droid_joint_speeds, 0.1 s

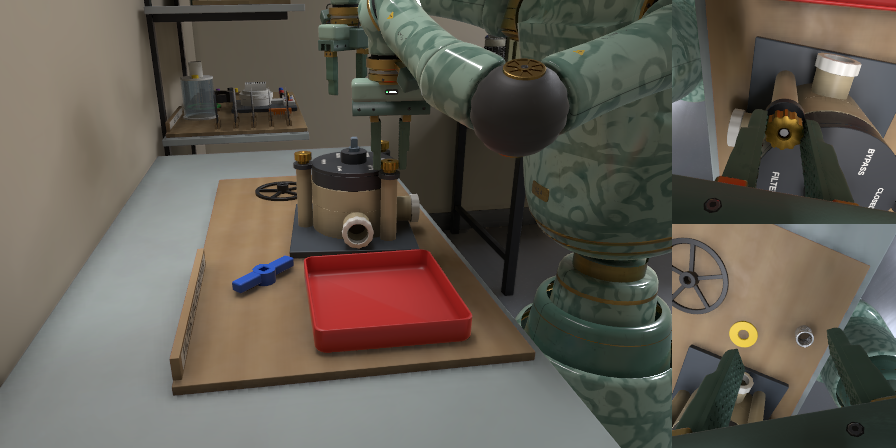R joints 116 56 -94 113 -118 117 74, 462 -262 219, 0 0 -100, -82 -57 0, 65. L joints 85 24 -68 110 133 -138 -144, 446 75 153, -1 -2 -100, 99 -14 -1, 27. Torso joints 252. Base. Camera 621 858 372, -11 -92 -37, -99 12 -2

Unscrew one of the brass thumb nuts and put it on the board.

[0.05, 0.00, 0.01, 0.00, 0.01, 0.04, -0.02, 0.41, 0.01, -0.03, 0.08, -0.02, 0.10, -0.14, 0.43, 1.00, -0.017, 0.000, 0.000, 0.00]
